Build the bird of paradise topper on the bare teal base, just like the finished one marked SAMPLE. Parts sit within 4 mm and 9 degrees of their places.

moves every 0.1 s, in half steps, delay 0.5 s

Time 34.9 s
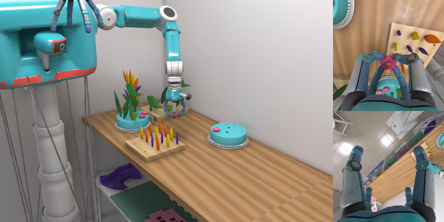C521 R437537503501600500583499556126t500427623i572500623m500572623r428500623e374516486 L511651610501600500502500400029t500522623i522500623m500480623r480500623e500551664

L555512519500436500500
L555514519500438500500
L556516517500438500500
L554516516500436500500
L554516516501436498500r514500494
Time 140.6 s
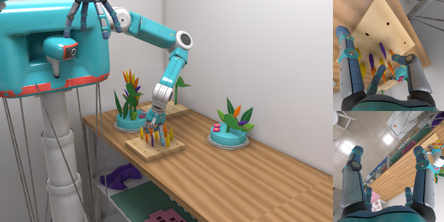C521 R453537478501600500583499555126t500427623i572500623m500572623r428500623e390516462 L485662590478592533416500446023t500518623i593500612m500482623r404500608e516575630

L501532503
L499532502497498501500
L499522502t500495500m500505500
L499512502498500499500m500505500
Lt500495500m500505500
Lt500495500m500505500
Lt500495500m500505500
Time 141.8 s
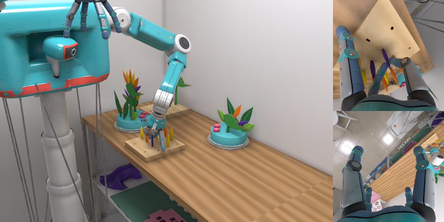C521 R453537478501600500583499555126t500427623i572500623m500572623r428500623e390516462 L485669590478592531416498445005t500509623i593500612m500491623r404500608e514579630

L500470500i495500504m500522483
L499458502i495500504m500523483r505500504
L501456503t500485490i494500504m500523484r506500504
L499472502i494500504
Li494500504r506500504
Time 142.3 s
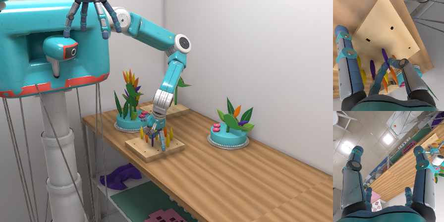C521 R453537478501600500583499555126t500427623i572500623m500572623r428500623e390516462 L485668590478592531416498445000t500506623i593500611m500494623r405500610e514579630

Li494500503r506500503
Lr506500503
Lr506500503
Li496500502r505500502
hold
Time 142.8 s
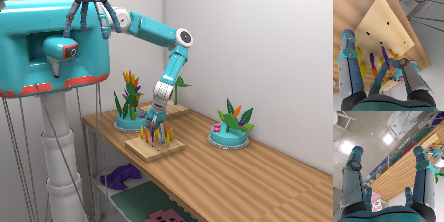C521 R453537478501600500583499555126t500427623i572500623m500572623r428500623e390516462 L485660590478592531416498445000t500505622i585500617m500494623r414500616e516573632

hold
L504468502498498499500
L509440500499494497500
L527422499500478496500
L547416499500460491500
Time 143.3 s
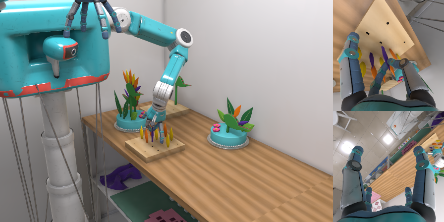C521 R453537478501600500583499555126t500427623i572500623m500572623r428500623e390516462 L485660590478592531416498445000t500506622i579500620m500494623r422500620e516573632

L559422501499450488500
L564432499497444488500
L566438499497442488500
L569440498497442488500
L569440498498442486500
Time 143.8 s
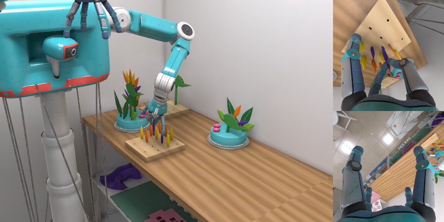C521 R452537478501600500583499555126t500427623i572500623m500572623r428500623e390516462 L488650590477593529421500439000t500506622i576500622m500494623r425500621e519563634

L568440500498442486500
L566442499499442488500
L566446499499442488500
L568450500501442487500
L569456498503442488500e486466496
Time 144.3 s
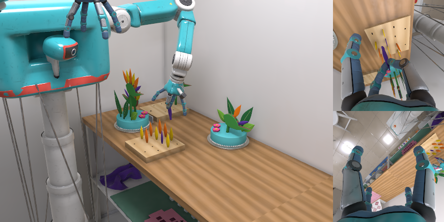C521 R453537478501600500583499555126t500427623i572500623m500572623r428500623e390516462 L505632589477596515461505408000t500506622i576500622m500494623r425500621e519534637

L569460498503440488500e491484500
L569466498505440489500e496494500
L569472498507440490500
L568476500509440491500
L569482498510438493500
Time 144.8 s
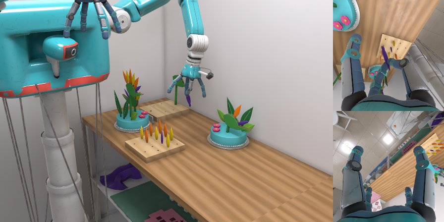C521 R452537478501600500583499555126t500427623i572500623m500572623r428500623e390516462 L524617588484599503516506401000t500506622i576500622m500494623r425500621e514512632

L569490498511438494500
L569496498511440494500
L567500498513440495500
L567504498515440496500
L567508498514440498500
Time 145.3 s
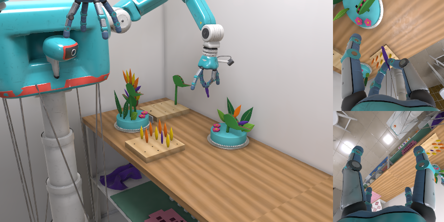C521 R452537478501600500583499555126t500427623i572500623m500572623r428500623e390516462 L543609587493600502567506426000t500506622i576500622m500494623r425500621e513511632

L567512498514440498500
L565514497516440499500
L566512495516442499500
L566514495514444498500
L556520497512452497500
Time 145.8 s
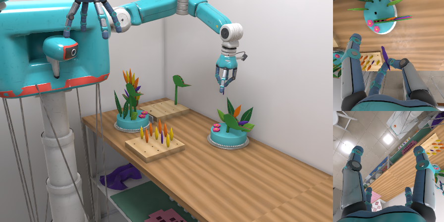C521 R452537479501600500583499555126t500427623i572500623m500572623r428500623e390516462 L563608587495599510597507475000t500506622i576500622m500494623r425500621e520532633

L545526498512460499500
L538530500510464498500
L524540500505476498500
L510554502503490497500
L503562503503496499500
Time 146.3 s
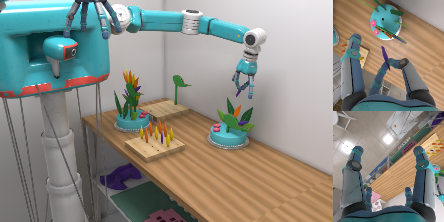C521 R453537478501600500583499555126t500427623i572500623m500572623r428500623e390516462 L582612586489598518595505531000t500506622i576500622m500494623r425500621e528551616

L499560508e488524424
L492556512501498498500e489526456
L488550521e495530502
L485544528e497528540
L489528524e499518546
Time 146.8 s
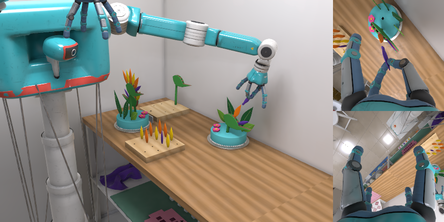C521 R453537478501600500583499555126t500427623i572500623m500572623r428500623e390516462 L590622585485597521583501556000t500506622i576500622m500494623r425500621e530559595

Le499506526
hold
hold
hold
L498498504
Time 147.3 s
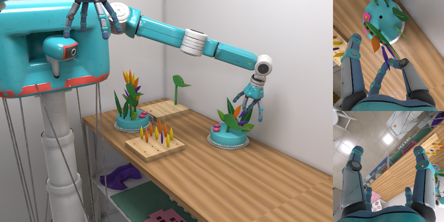C521 R453537478501600500583499555126t500427623i572500623m500572623r428500623e390516462 L589637589485596521582500557000t500506622i576500622m500494623r425500621e528566589

hold
hold
hold
L498498505
L495500511
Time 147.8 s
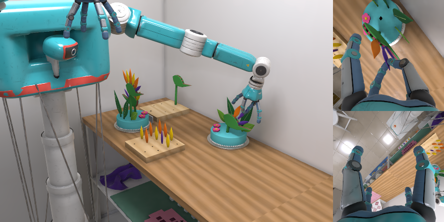C521 R453537478501600500583499555126t500427623i572500623m500572623r428500623e390516462 L588639590485597521582500557000t500506622i576500622m500494623r425500621e528567592

L493508510
L491514505
L491516505
L492512512
L493508515
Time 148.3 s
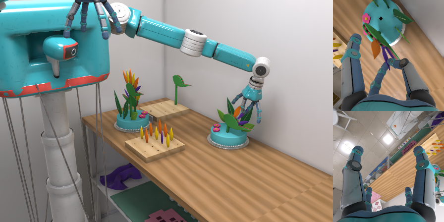C521 R453537478501600500583499555126t500427623i572500623m500572623r428500623e390516462 L588639590485597521582500557000t500506622i576500622m500494623r425500621e528567593

L495506515
hold
hold
hold
hold
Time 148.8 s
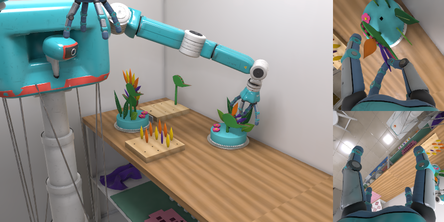C521 R453537478501600500583499555126t500427623i572500623m500572623r428500623e390516462 L586642591485597521583500556000t500505622i576500622m500494623r425500621e527568597

hold
L498494504
L504484495
L507480490498500499500
L506478487
hold
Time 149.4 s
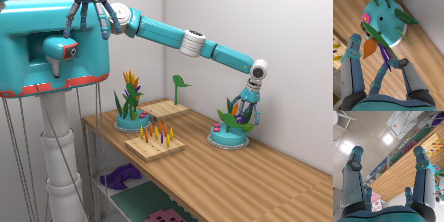C521 R453537478501600500583499555126t500427623i572500623m500572623r428500623e390516462 L586642591485597521582500557000t500505622i576500622m500494623r425500621e527568597

hold
hold
hold
hold
hold
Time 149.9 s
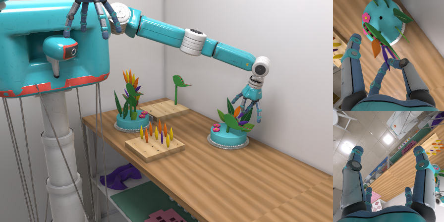C521 R453537478501600500583499555126t500427623i572500623m500572623r428500623e390516462 L588638589485597520582500557000t500505622i576500622m500494623r425500621e528567595

hold
L499500508495498502500
L498504514492494503500
L495510511
L493514506498498499500
L491516509
L493512515
L495506511
